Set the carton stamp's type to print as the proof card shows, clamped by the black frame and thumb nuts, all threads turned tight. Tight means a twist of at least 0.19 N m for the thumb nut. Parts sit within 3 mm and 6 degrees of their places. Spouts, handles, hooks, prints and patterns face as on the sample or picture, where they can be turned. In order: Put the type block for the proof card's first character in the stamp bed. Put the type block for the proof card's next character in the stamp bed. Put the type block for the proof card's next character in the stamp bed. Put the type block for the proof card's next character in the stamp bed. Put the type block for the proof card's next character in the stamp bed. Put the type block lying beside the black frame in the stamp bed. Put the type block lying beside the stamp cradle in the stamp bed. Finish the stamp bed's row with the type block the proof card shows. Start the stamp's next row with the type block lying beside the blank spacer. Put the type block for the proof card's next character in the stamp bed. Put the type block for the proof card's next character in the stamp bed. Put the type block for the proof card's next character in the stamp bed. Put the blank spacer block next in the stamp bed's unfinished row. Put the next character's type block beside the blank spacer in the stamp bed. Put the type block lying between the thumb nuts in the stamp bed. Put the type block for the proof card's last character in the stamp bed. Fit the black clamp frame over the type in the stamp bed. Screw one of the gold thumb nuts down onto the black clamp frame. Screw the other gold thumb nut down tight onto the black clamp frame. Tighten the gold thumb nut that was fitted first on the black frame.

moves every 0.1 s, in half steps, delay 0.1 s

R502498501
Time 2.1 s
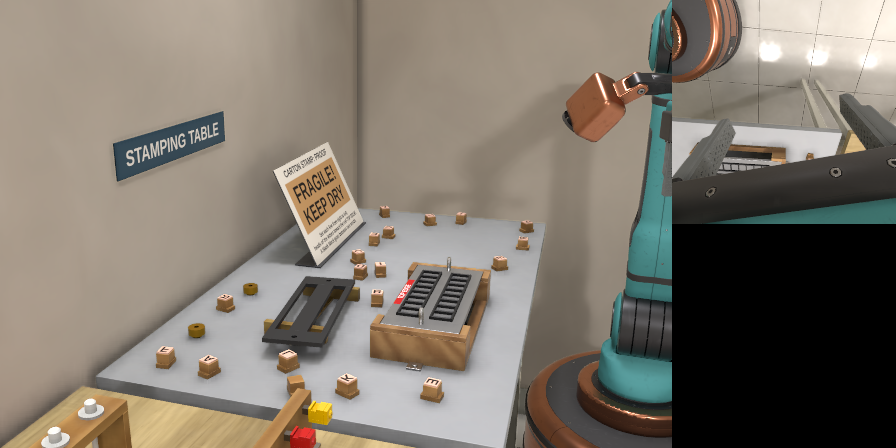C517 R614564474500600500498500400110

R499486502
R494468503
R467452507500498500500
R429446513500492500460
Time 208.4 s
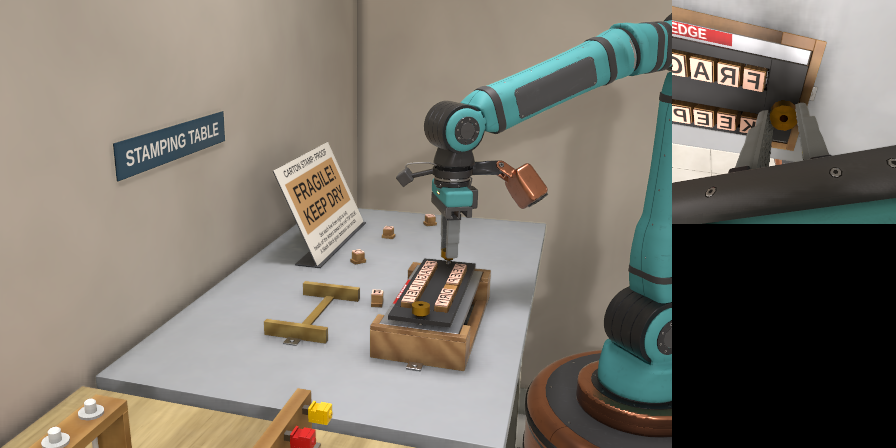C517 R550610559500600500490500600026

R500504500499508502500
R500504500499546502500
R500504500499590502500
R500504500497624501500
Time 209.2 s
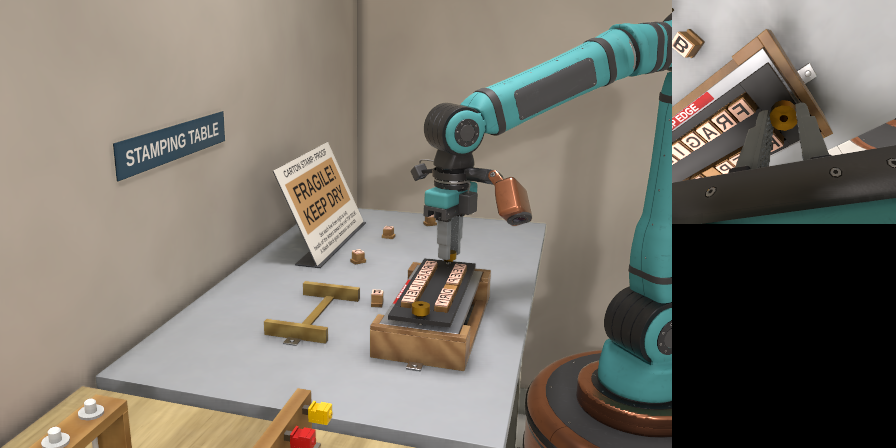C517 R550611559500600500572500570026

R500502500499646502500
R500502500499646502500
R500502500499646502500
R500502500499648502500
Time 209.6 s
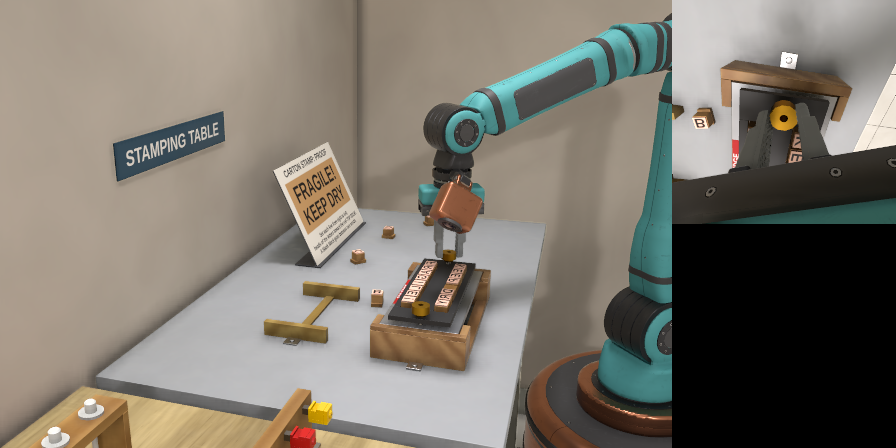C517 R550611559500600500600500495026

R500502500499648502500
R500502500500648500500
R500502500500646500500
R502502501500646500500
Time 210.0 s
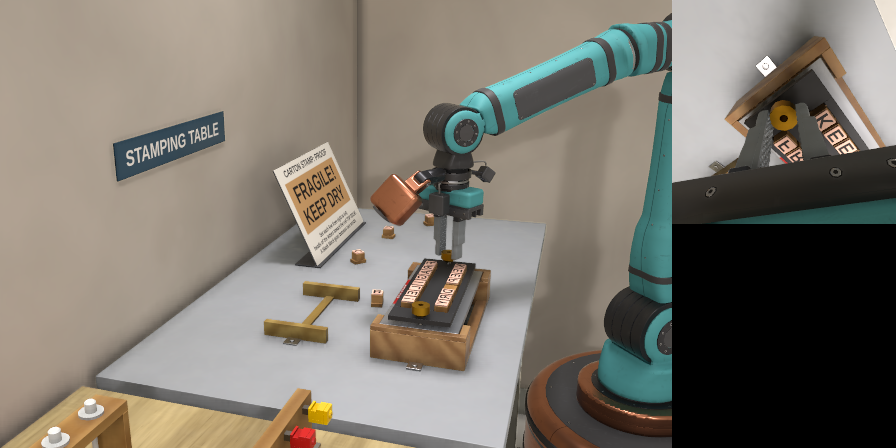C517 R550611559500600500563500422026

R502502501500646500500
R502502501500646500500
R502502501500646500500
R502502501500646500500
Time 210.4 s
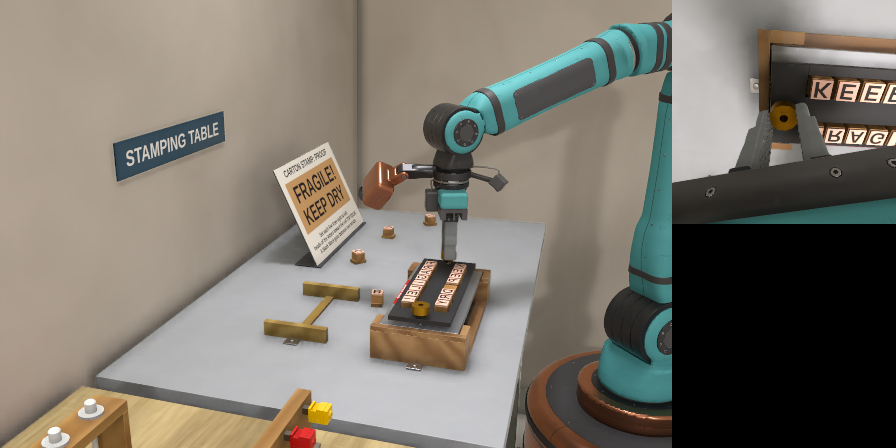C517 R550611559500600500486500401026

R502502501500646500500
R503502499500648500500
R503502499500648500500
R503502499498646499500
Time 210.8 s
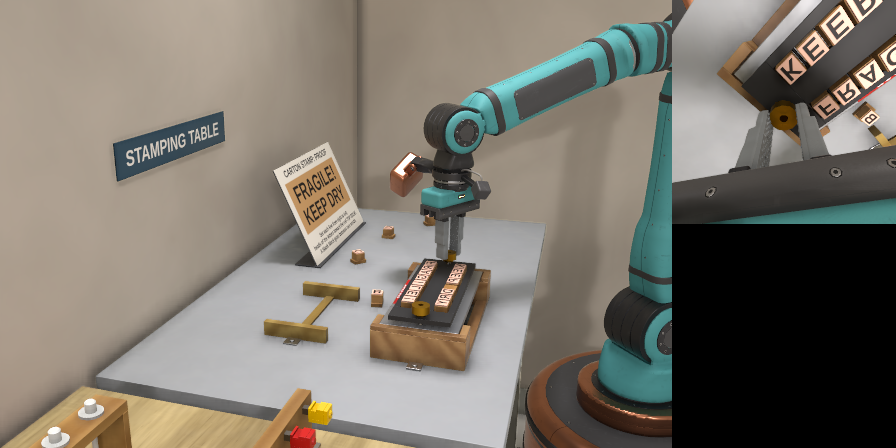C517 R550611559500600500417500443026

R503502499498646499500
R501502498498646499500
R501502498498646499500
R501502498498646499500
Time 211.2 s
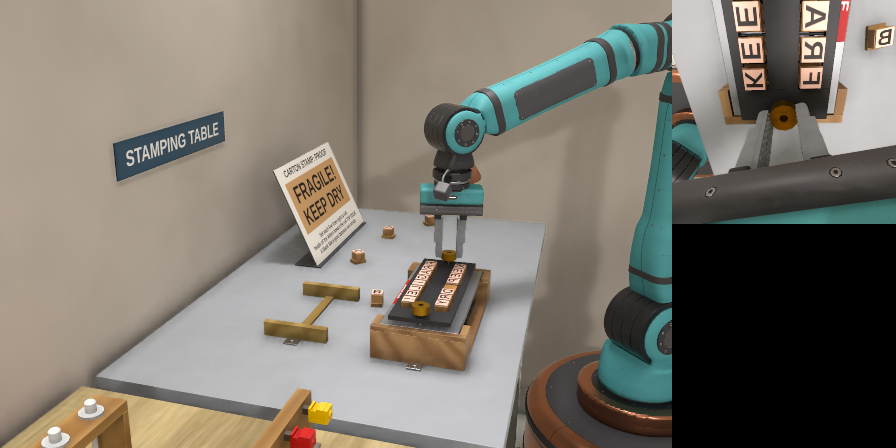C517 R550611559500600500403500522026

R501502498498640499500
R501502498498602499500
hold
hold
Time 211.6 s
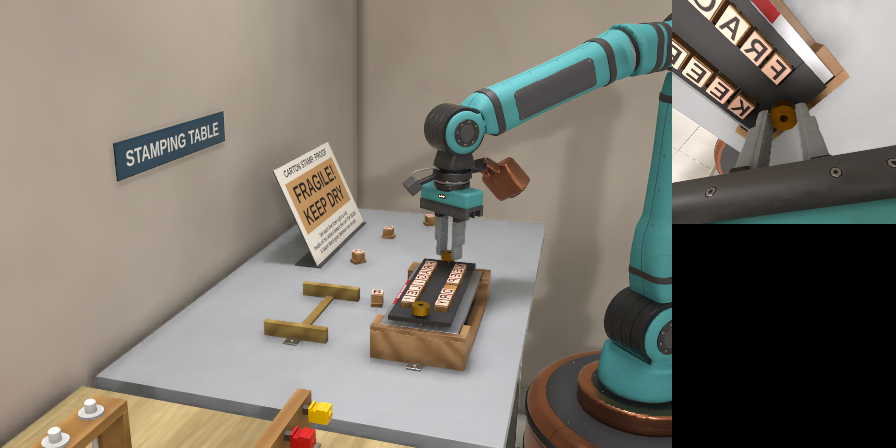C517 R550611559500600500440500580026

R500502500499506502500
hold
hold
hold
R501502498499502502510
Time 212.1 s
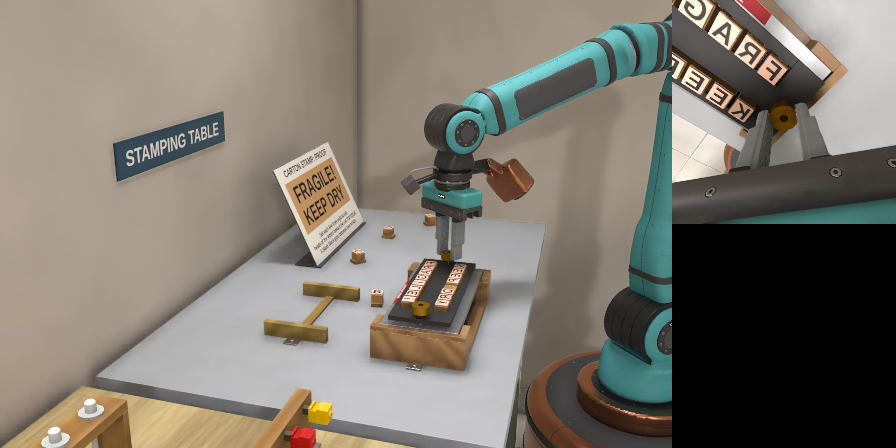C517 R550611559500600500444500583026

R501504498499494502508
R501502498500454500500
R502498501500408500500
R502496501500374500500
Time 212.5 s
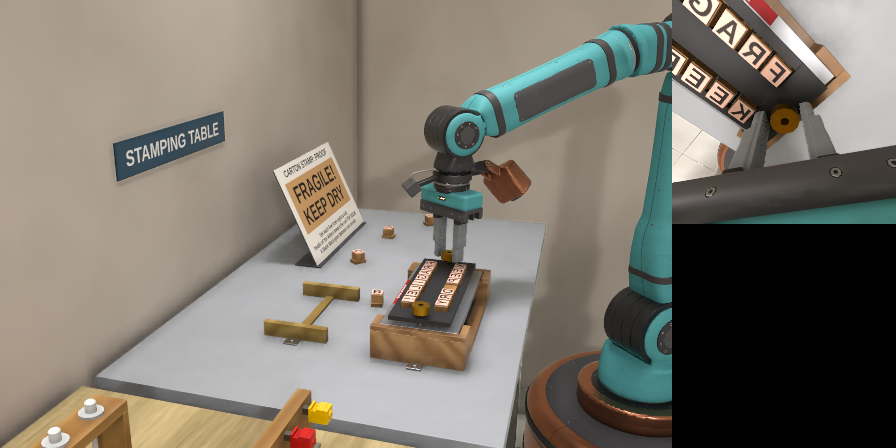C517 R550612559500600500435500576034

R502498501499360502500
R502498501499356502500
R502498501501354503500
R502498501502354501500
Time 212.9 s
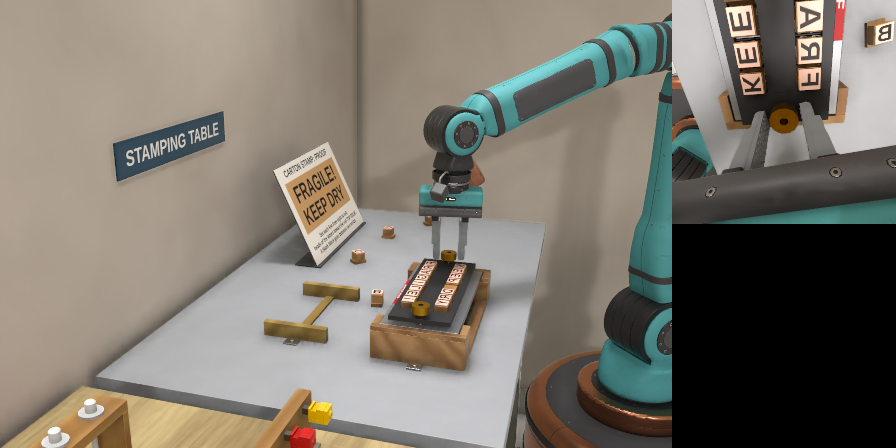C517 R550612559500600499400500508034

R502498501502354501500
R502498501502354501500
R502496501499354502500
R502496501499352502500
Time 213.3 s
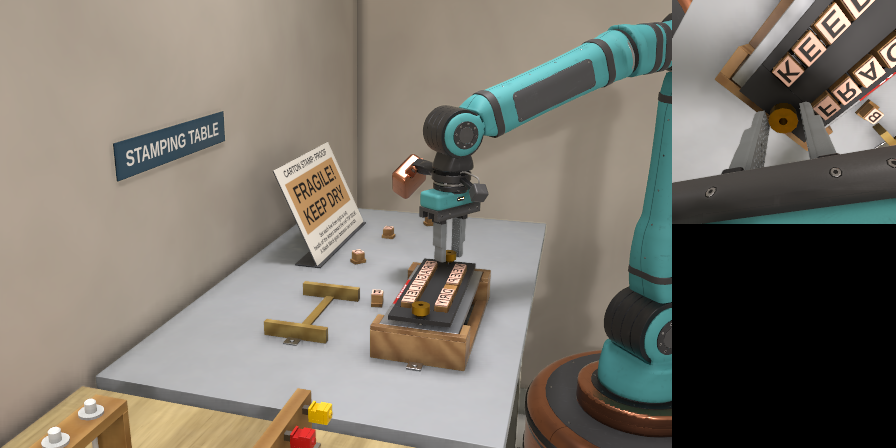C517 R550612559500600500427500431034

R502496501499354502500
R502498501499354502500
R502498501499354502500
R502498501499354502500
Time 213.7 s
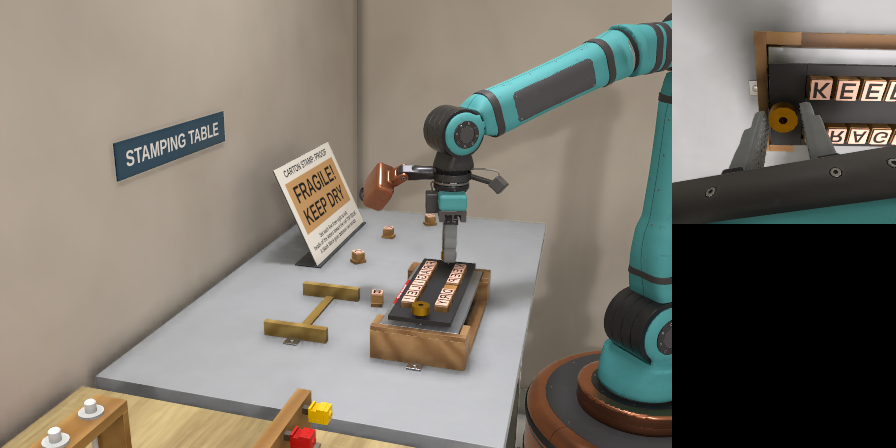C517 R550612559500600500502500400034

R502498501499354502500
R502498501500354500500
R502498501500354500500
R502498501500354500500
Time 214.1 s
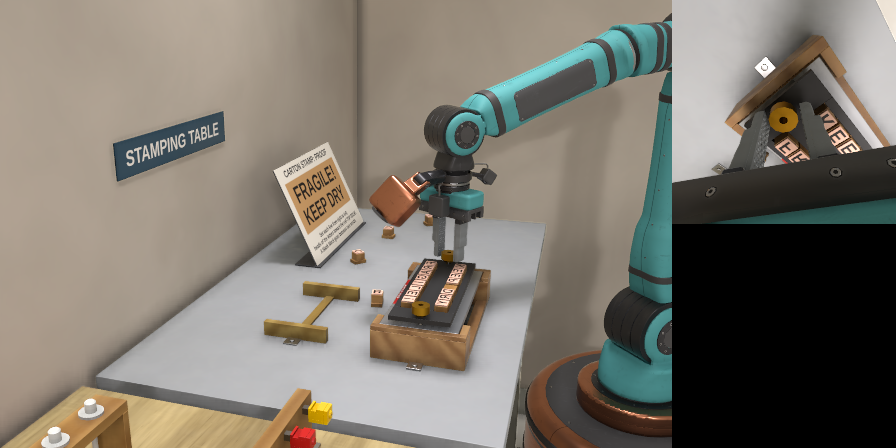C517 R550612559500600500576500434034

R502498501500354500500
R502498501500354500500
R502498501500352500500
R502498501500352500500
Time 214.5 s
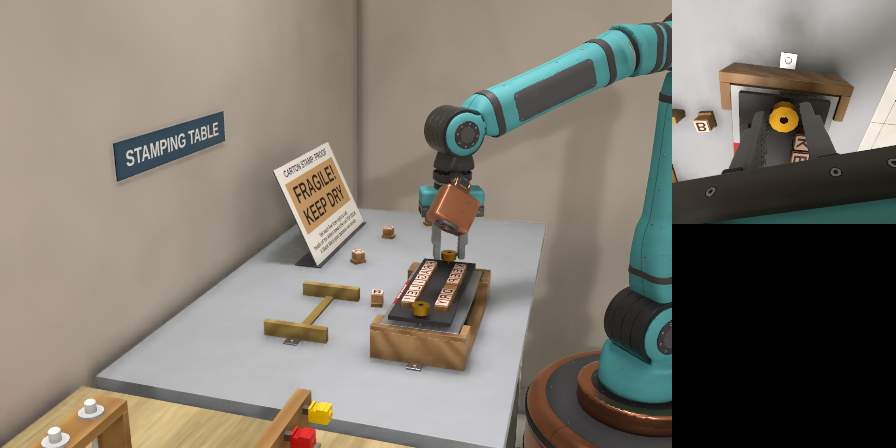C517 R550612559500600500599500512034

R502498501500354500500
R502498501500354500500
R502498501500354500500
R502498501500354500500
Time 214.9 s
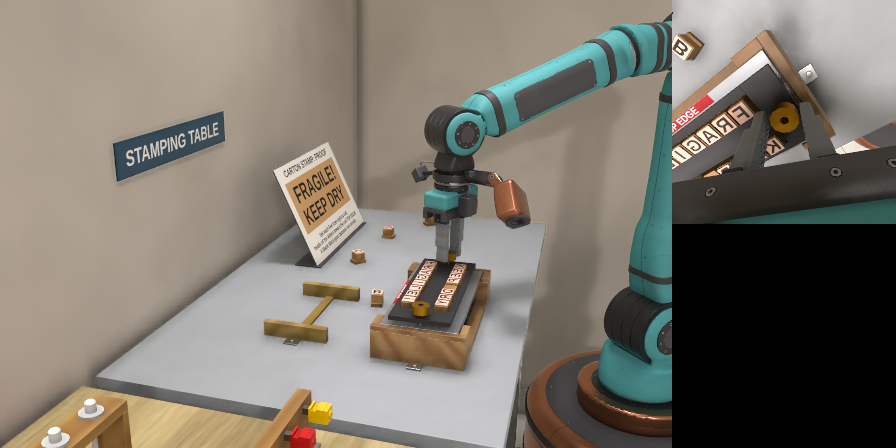C517 R550612559499600500558501582034

R502498501502362501485
R502498501502400501500
R502498501502452501500
R502498501501526498500
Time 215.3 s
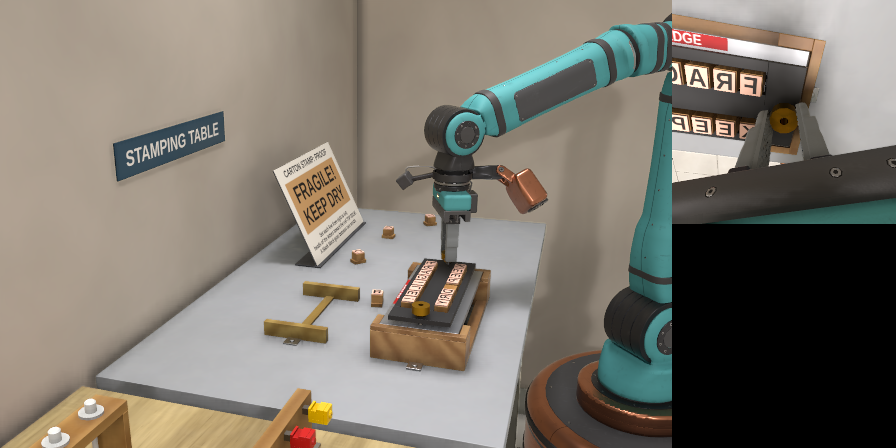C517 R550612559499600499491501600026

R502498501501586498500
R502498501500626500492
R500498500500642500500
R500498500500644500500
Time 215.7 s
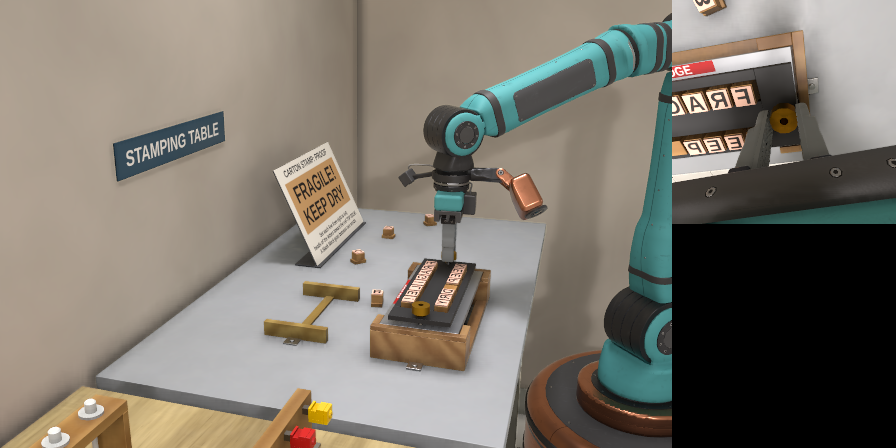C517 R550612559500600500535500594026

R501498498500646500500
R503498499500646500500
R501498498500646500500
R501498498500646500500
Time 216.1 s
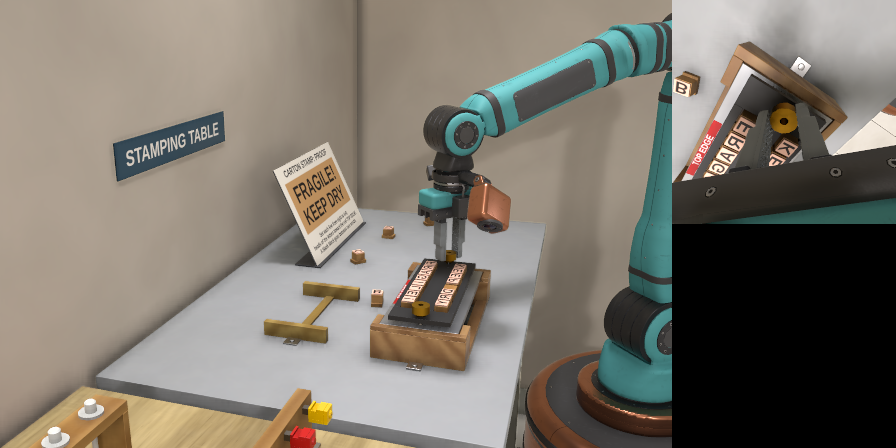C517 R550612559500600500593500537026

R501498498500646500500
R501496498500646500500
R501496498500646500500
R501496498500646500500
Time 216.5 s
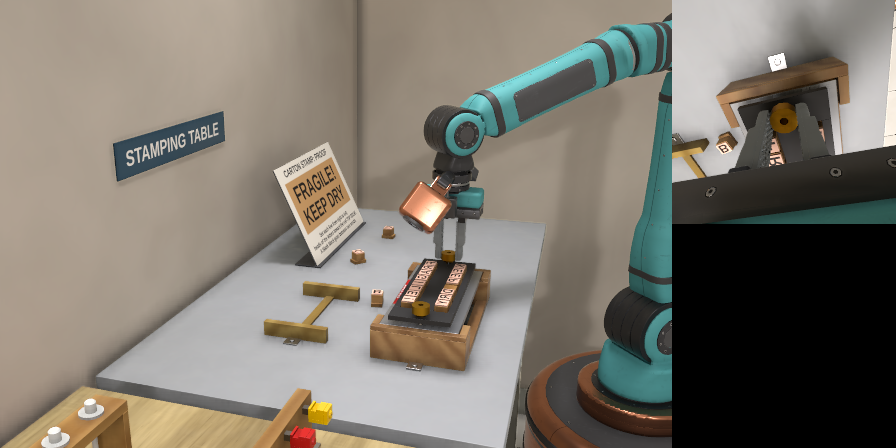C517 R550612559500600500590500456026

R501496498500646500500
R501496498500646500500
R500496500497648501500
R500496500497648501500
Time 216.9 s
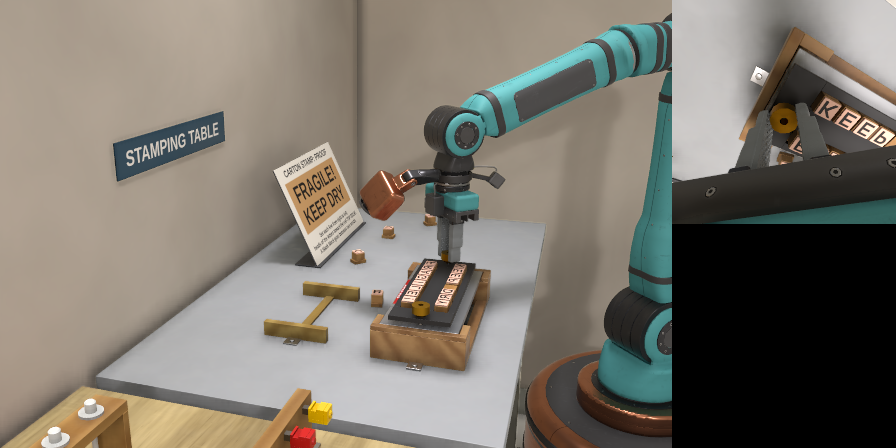C517 R550612559500600500528500404026

R500496500500646500500
R500496500498646499500
R500496500498646499500
R500496500498646499500
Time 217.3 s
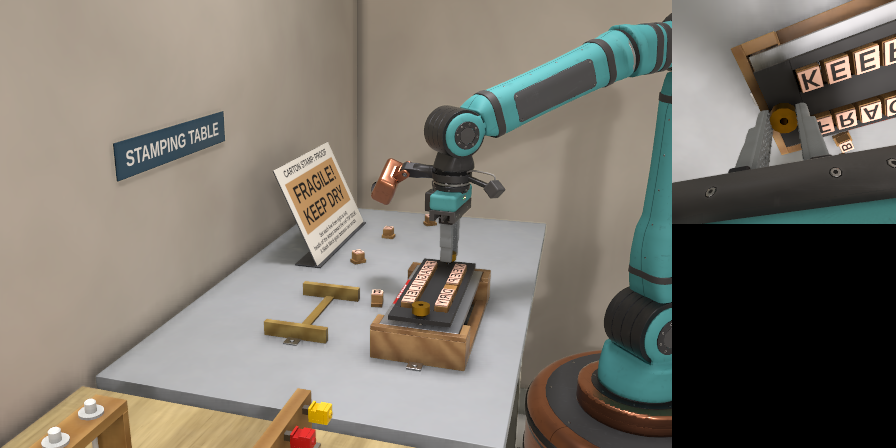C517 R550612559500600500448500415026

R500496500498646499500
R500496500500646500500
R500496500500648500500
R500496500499648502500
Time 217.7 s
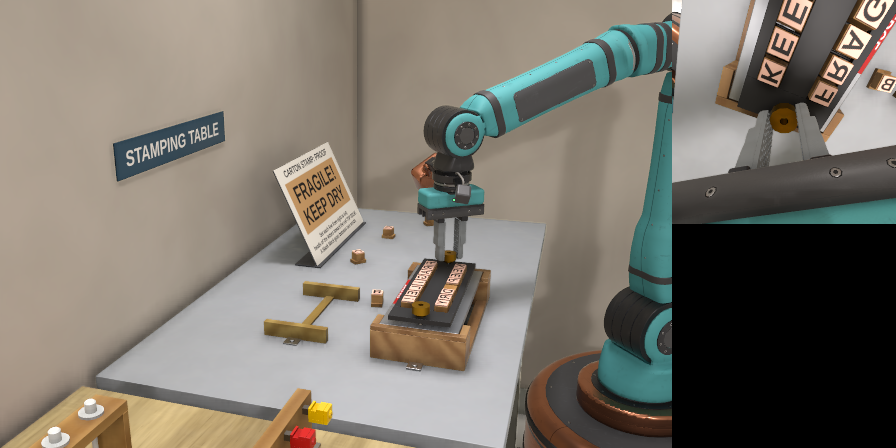C517 R550612559500600500402500481026

R500496500499646502500
R502496501498646499500
R502496501497638501500
R502496501499600502500
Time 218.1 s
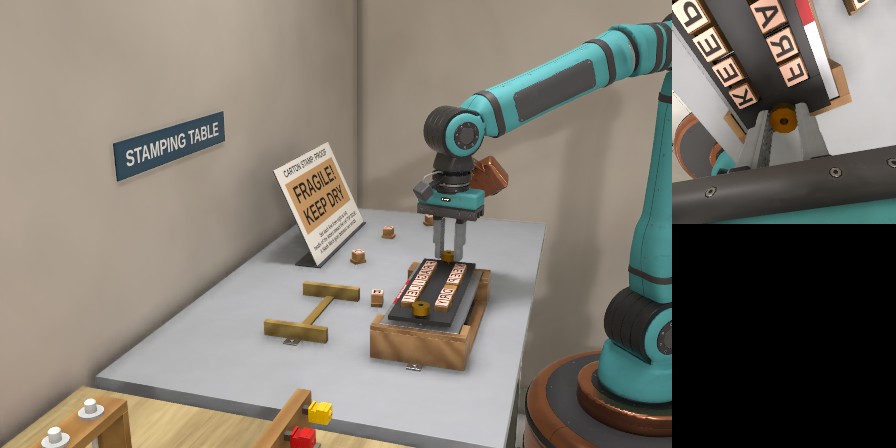C517 R550612559500600500420500560026

R502496501500556500500
hold
hold
hold
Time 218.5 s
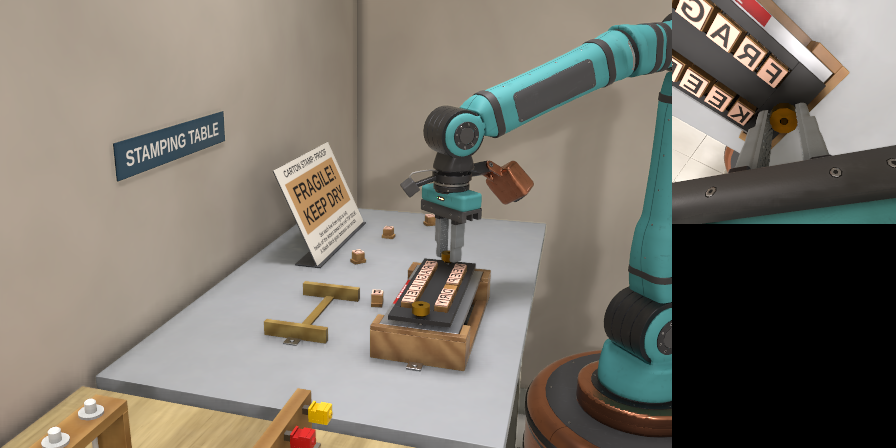C517 R550612559500600500445500583026

hold
R502496501499500502510
R502498501499492502508
R502498501499454502500
R502500501500410500500
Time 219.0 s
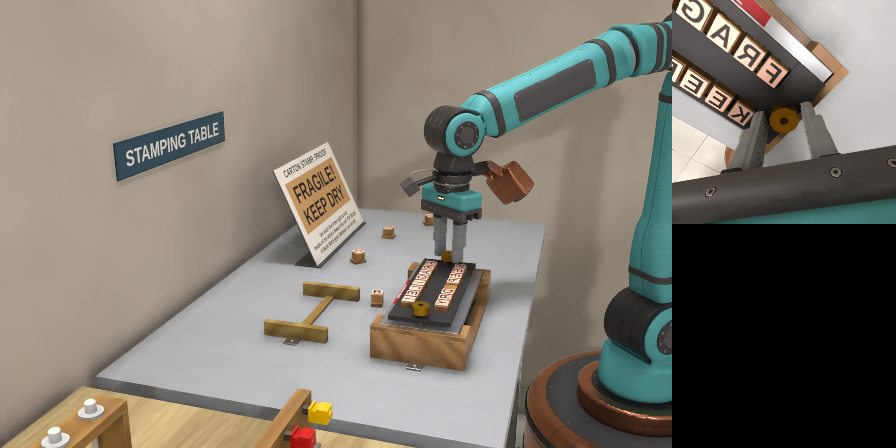C517 R550612559500600500444500583035

R502498501500374500500
R502498501502360501500
R502498501502354501500
R502498501502354501500
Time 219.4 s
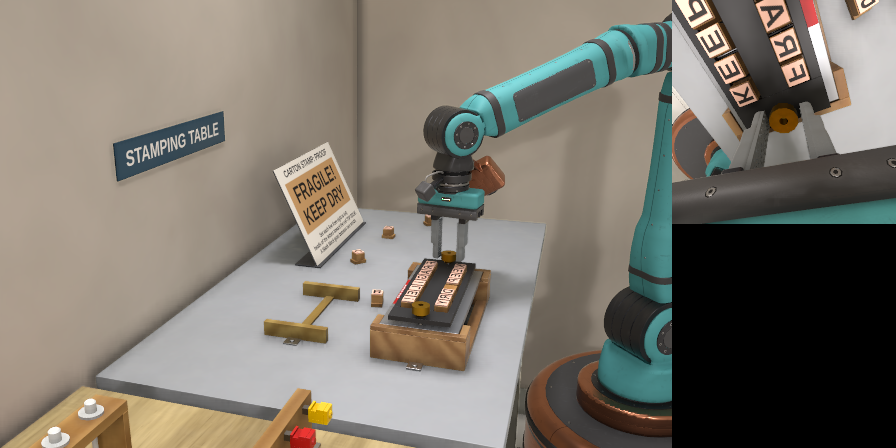C517 R550612559500600499408500538034

R502498501502352501500
R502498501499354502500
R503498499499354502500
R502498501499354502500
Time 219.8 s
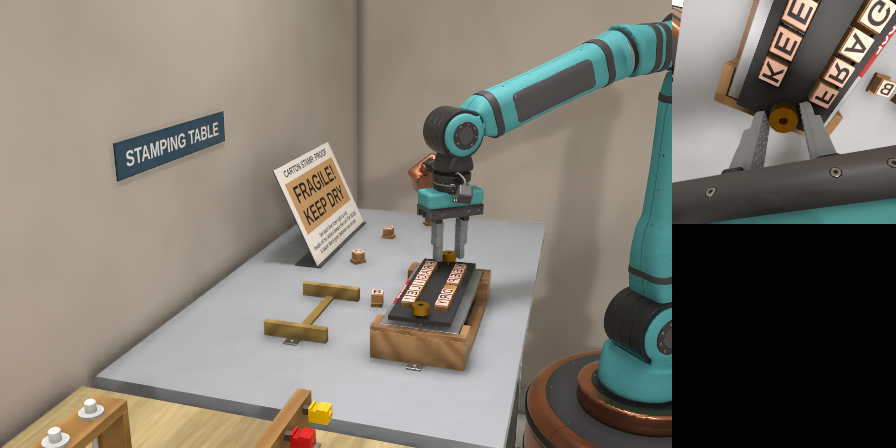C517 R550612559500600500410500457034

R502498501501354503500
R502496501501354503500
R502496501499354502500
R502496501500352500500
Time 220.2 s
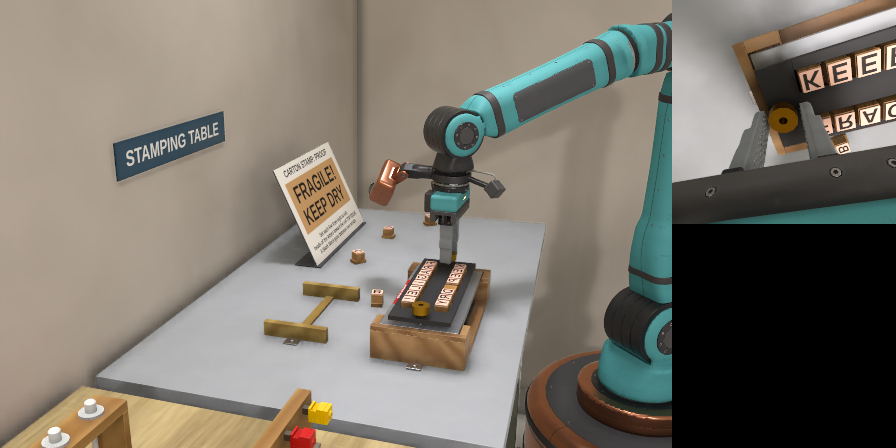C517 R550612559500600500471500404034

R502498501500352500500
R502498501500354500500
R502498501499354502500
R502498501499354502500
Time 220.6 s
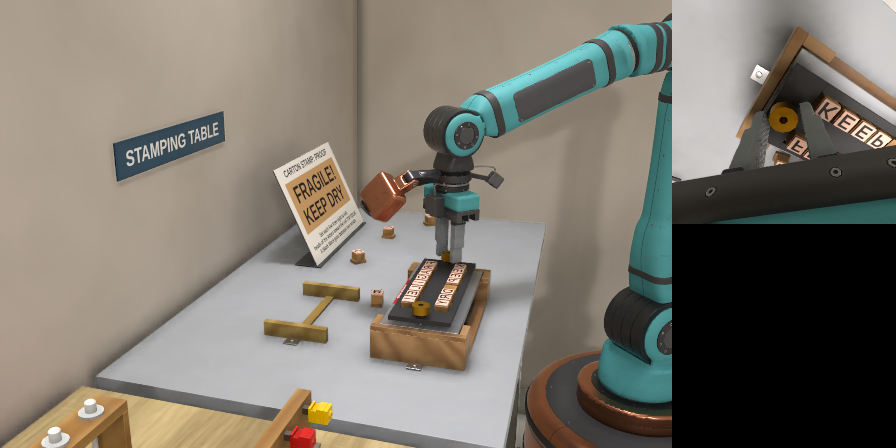C517 R550612559500600500552500415034

R502498501499354502500
R502498501500354500500
R502498501500354500500
R502498501500354500500
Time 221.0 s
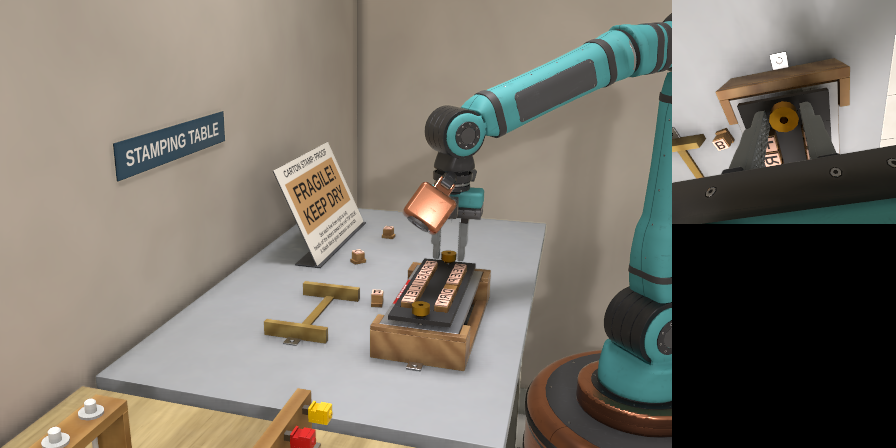C517 R550612559499600500598501481034

R502498501500354500500
R502498501500352500500
R502498501503352499500
R502498501503354499500
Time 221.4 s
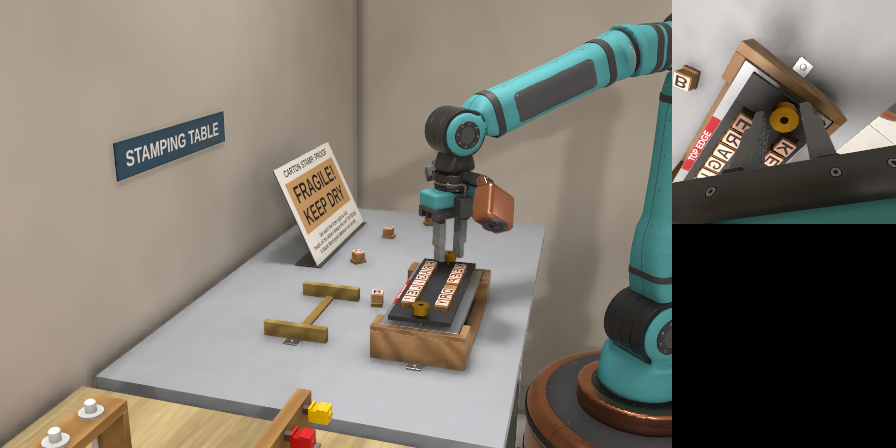C517 R550612559499600499580501560034

R502498501502354501500
R502498501500362500485
R502498501500400500500
R502498501500452500500
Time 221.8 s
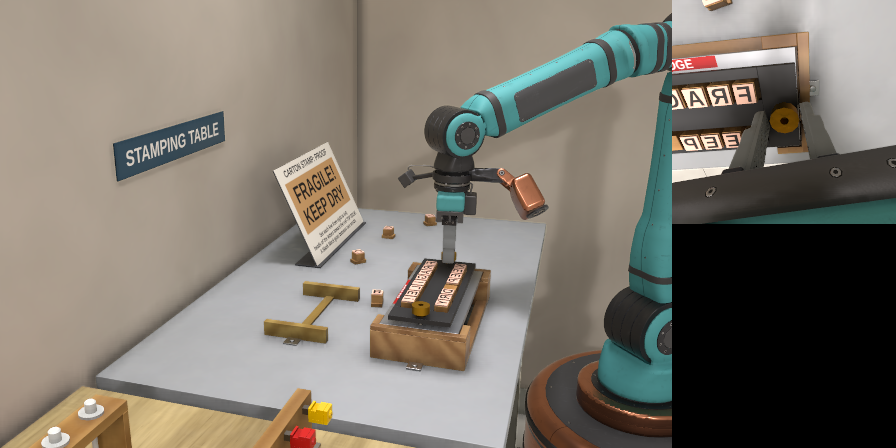C517 R550612559499600499510501600030

R500498500500526500500
R500498500501586498500
R502498501501626498491
R502498501500642500500
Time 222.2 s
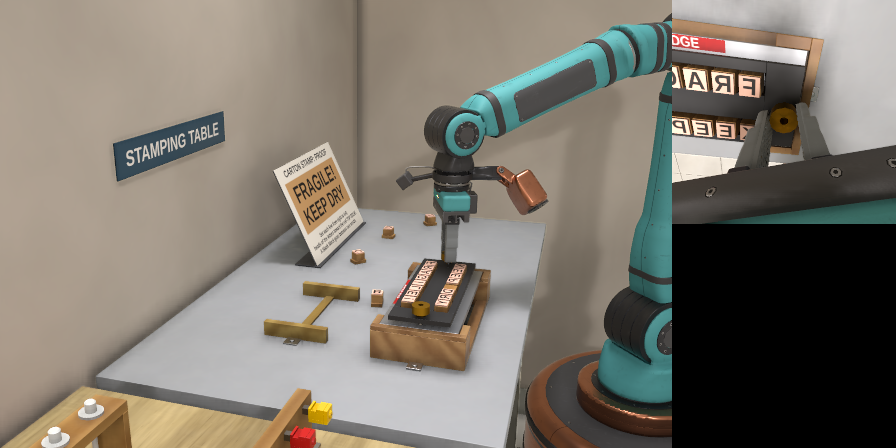C517 R550612559500600500506500600027

R503498499500646500500
R503498499500646500500
R501498498500646500500
R501498498500646500500
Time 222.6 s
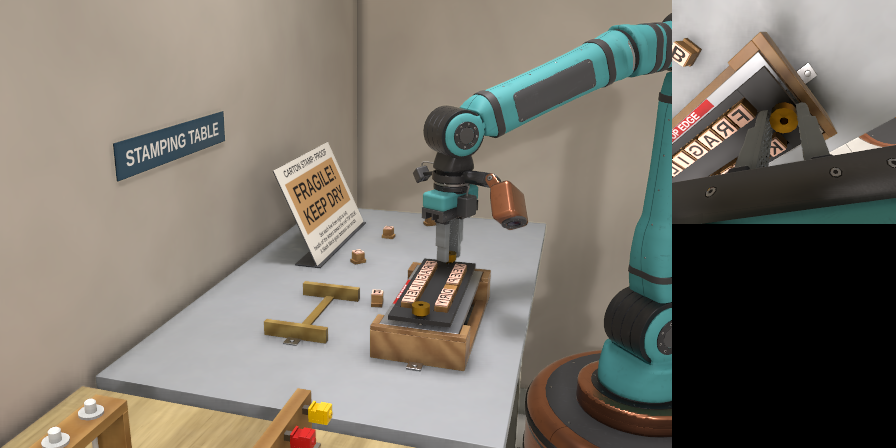C517 R550612559500600500577500564027

R500498500500646500500
R500498500500646500500
R501498498500646500500
R501498498498646499500
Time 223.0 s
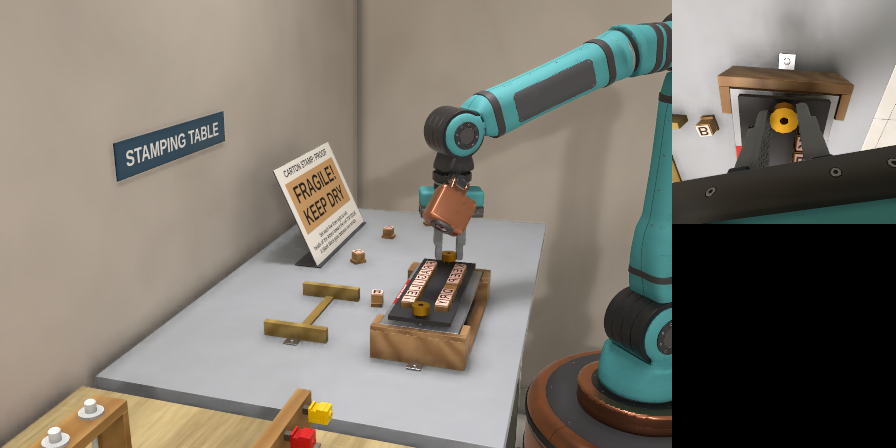C517 R550612559500600500599500486027

R501498498498646499500
R501498498498646499500
R500496500500646500500
R500496500500646500500
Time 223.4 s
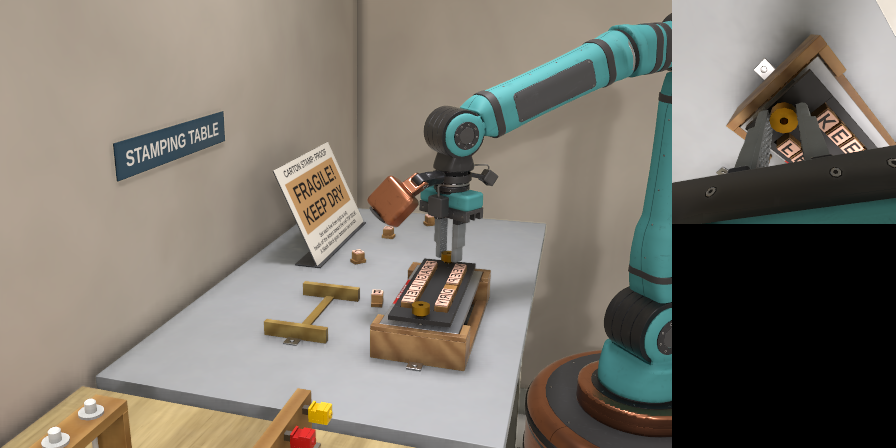C517 R550612559500600500557500418027

R500496500500646500500
R500496500500648500500
R500496500500648500500
R500496500499646502500
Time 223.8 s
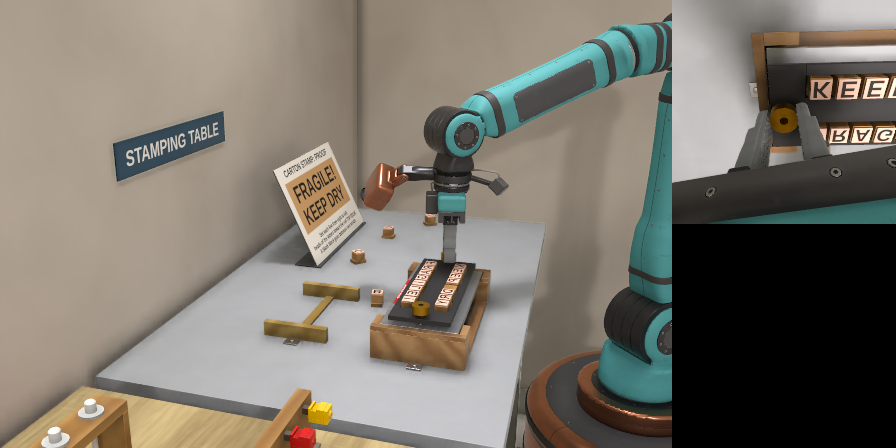C517 R550612559500600500477500403027

R500496500499646502500
R500496500500646500500
R500496500498646499500
R500496500498646499500
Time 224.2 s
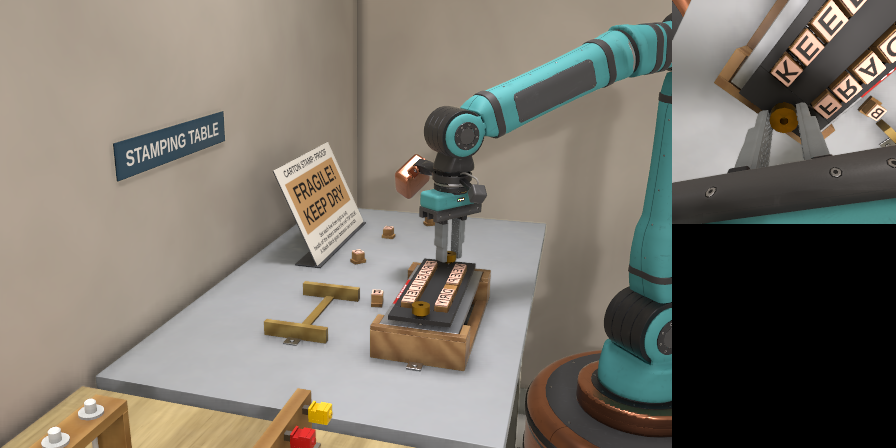C517 R550612559500600500412500452027

R500496500499646502500
R500496500500646500500
R500496500500646500500
R500496500497640501500
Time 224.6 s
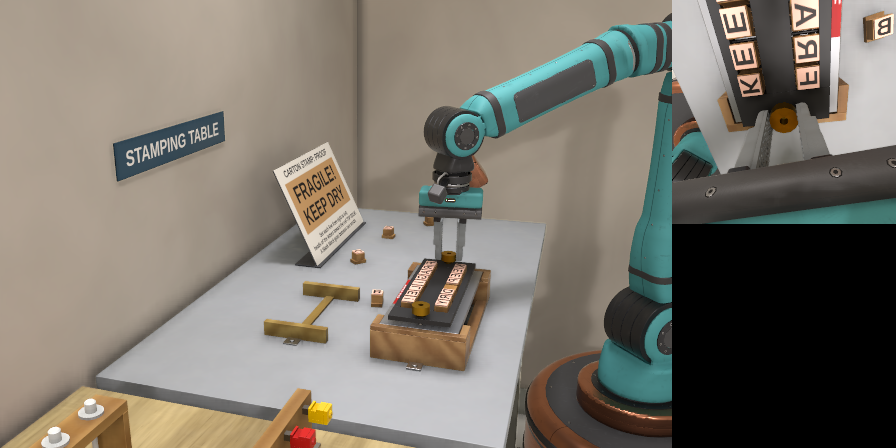C517 R550612559500600500405500532027

R500496500499600502500
R502496501499556502500
hold
hold
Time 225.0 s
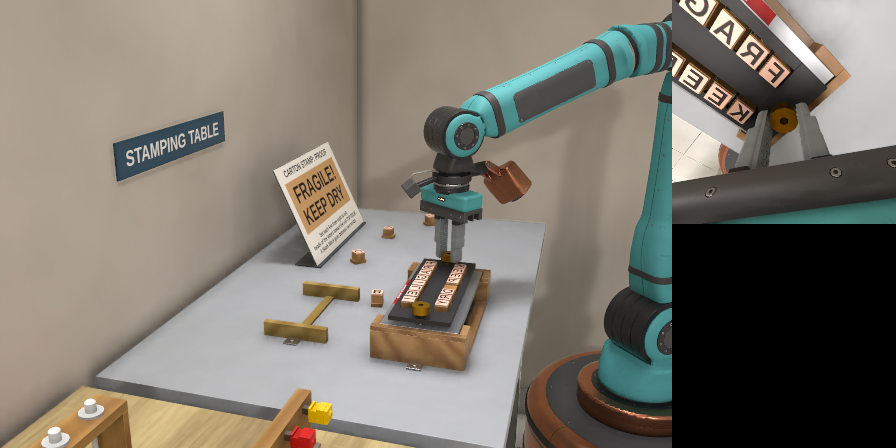C517 R550612559500600500442500582027

hold
hold
R502496501500500500510
R500496500500492500507
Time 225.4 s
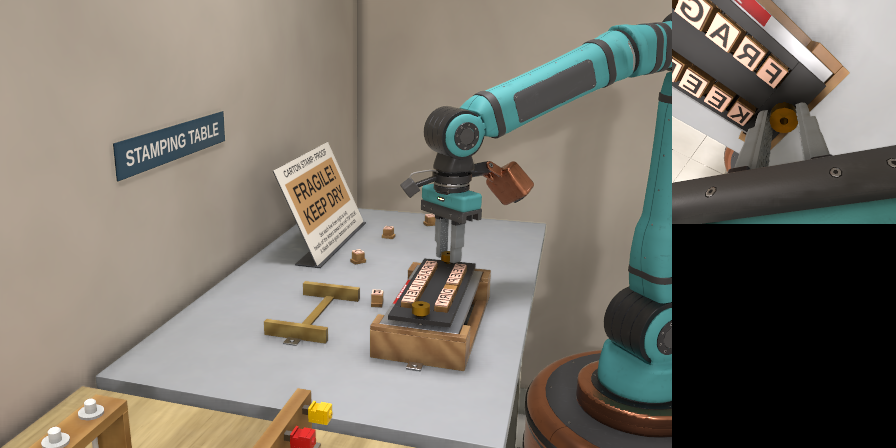C517 R550612559500600500445500583027

R500496500500454500500
R502498501499410502500
R502498501499374502500
R502498501499360502500
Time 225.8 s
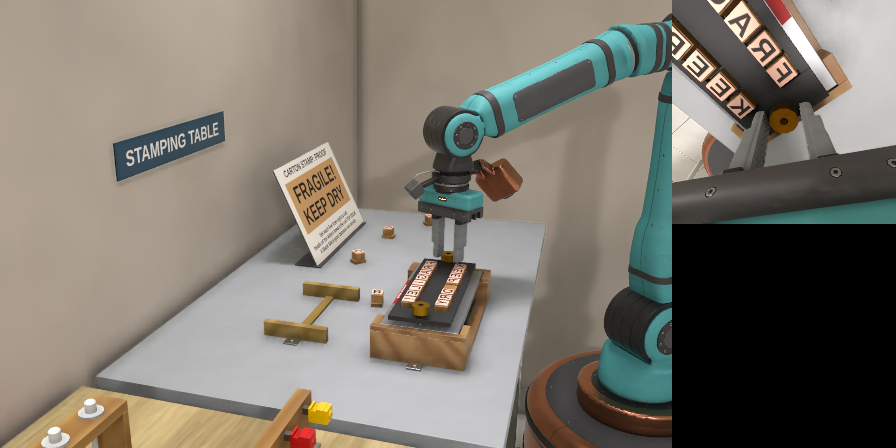C517 R550612559500600500423500563034

R502498501502354501500
R502498501502354501500
R503498499502354501500
R503498499499354502500
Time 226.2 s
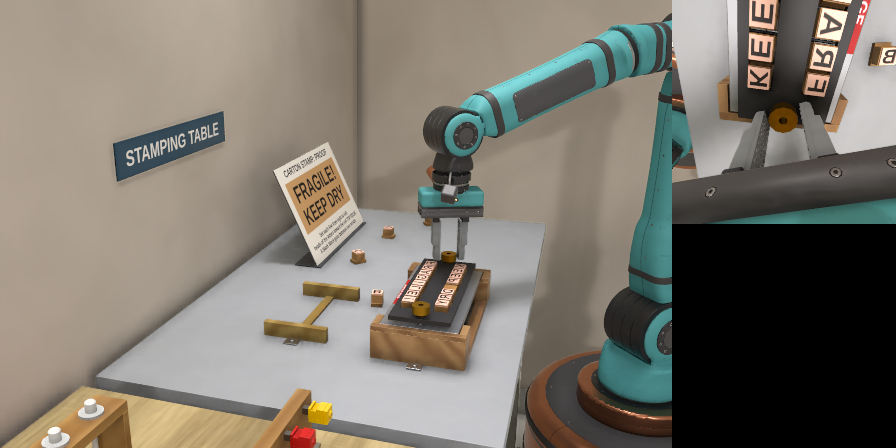C517 R550612559500600500401500487034

R502498501499354502500
R502498501499354502500
R502498501501354503500
R502498501501354503500
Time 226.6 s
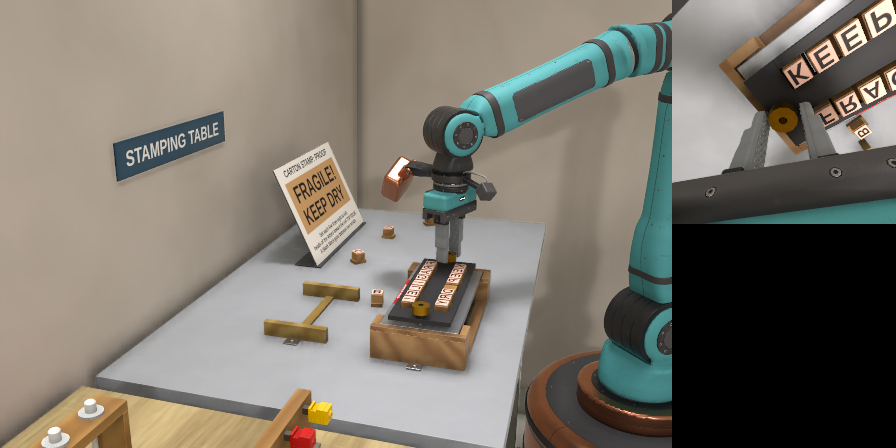C517 R550612559500600500443500418034

R502498501499354502500
R502498501499354502500
R502498501500352500500
R502498501500352500500
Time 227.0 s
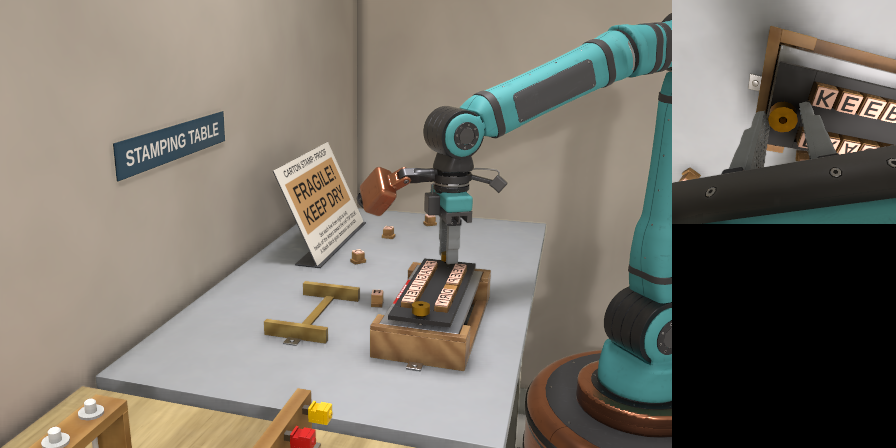C517 R550612559500600500523500403034

R502496501500354500500
R502498501499354502500
R502498501499354502500
R502498501500354500500
